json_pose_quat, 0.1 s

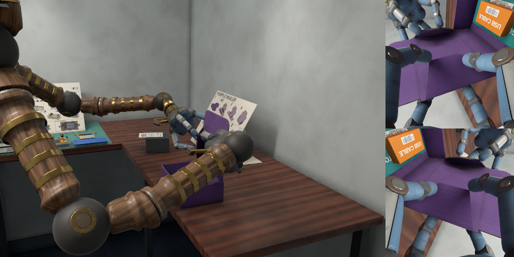R 713 -312 163, 46 81 -37, 75 -12 66, 65, tips 0 -43 179, 52 3 180, 0 42 179, -43 0 179. L 755 -146 163, 1 -93 -37, -71 26 -66, 71, tips 0 43 178, 53 -2 179, 0 -47 179, -46 1 179. Base. Camera -3 -1166 538, 56 79 -25, 82 -58 1
{"right": {"position": [0.713, -0.312, 0.163], "rotation": [0.075, -0.502, -0.660, -0.554], "gripper": 0.065, "thumb": [0.000, -0.043, 0.179], "index": [0.052, 0.003, 0.180], "middle": [0.000, 0.042, 0.179], "ring": [-0.043, 0.000, 0.179]}, "left": {"position": [0.755, -0.146, 0.163], "rotation": [0.212, 0.320, -0.764, 0.519], "gripper": 0.071, "thumb": [0.000, 0.043, 0.178], "index": [0.053, -0.002, 0.179], "middle": [0.000, -0.047, 0.179], "ring": [-0.046, 0.001, 0.179]}, "base": [0.000, 0.000, 0.000]}

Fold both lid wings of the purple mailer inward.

{"right": {"position": [0.711, -0.313, 0.163], "rotation": [0.078, -0.500, -0.661, -0.554], "gripper": 0.097, "thumb": [0.000, -0.061, 0.179], "index": [0.070, 0.002, 0.178], "middle": [0.000, 0.060, 0.179], "ring": [-0.060, 0.000, 0.179]}, "left": {"position": [0.753, -0.145, 0.163], "rotation": [0.215, 0.317, -0.765, 0.517], "gripper": 0.102, "thumb": [0.000, 0.060, 0.178], "index": [0.071, -0.001, 0.177], "middle": [0.000, -0.065, 0.179], "ring": [-0.061, 0.000, 0.179]}}
